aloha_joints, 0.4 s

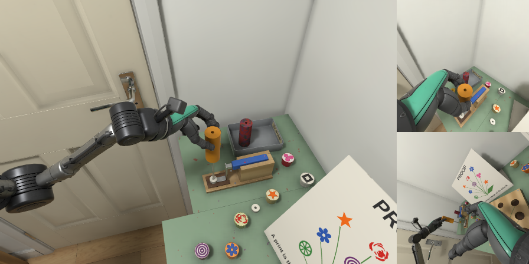R joints 2 22 -8 113 92 -50 42, 440 -46 241, -13 99 10, 95 15 -26, 96, tips 15 -12 123, 21 106 124, 4 106 125, -13 107 122, -28 104 102. L joints 14 26 5 116 3 -82 81, 545 366 216, 56 -25 -79, -40 -91 0, 31, tips 16 -24 124, 24 -70 125, 6 -71 125, -10 -43 56, -22 -42 51. Torso joints 318. Base. Camera 473 -11 691, 7 65 -76, 98 -19 -7
[0.239, 0.451, 0.087, 2.032, 0.054, -1.430, 1.409, 0.33, 0.016, -0.024, 0.124, 0.024, -0.070, 0.125, 0.006, -0.071, 0.125, -0.010, -0.043, 0.056, -0.022, -0.042, 0.051, 0.028, 0.392, -0.132, 1.971, 1.604, -0.873, 0.731, 1.00, 0.015, -0.012, 0.123, 0.021, 0.106, 0.124, 0.004, 0.106, 0.125, -0.013, 0.107, 0.122, -0.028, 0.104, 0.102, 0.318, 0.000, 0.000, 0.000]

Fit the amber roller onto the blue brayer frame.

[0.186, 0.436, 0.092, 2.032, 0.029, -1.360, 1.425, 0.17, 0.016, -0.036, 0.122, 0.022, -0.064, 0.124, 0.006, -0.065, 0.123, -0.010, -0.044, 0.055, -0.021, -0.041, 0.052, 0.027, 0.392, -0.132, 1.971, 1.605, -0.874, 0.731, 1.00, 0.015, -0.012, 0.123, 0.021, 0.106, 0.124, 0.004, 0.106, 0.125, -0.013, 0.107, 0.122, -0.028, 0.104, 0.102, 0.318, 0.000, 0.000, 0.000]
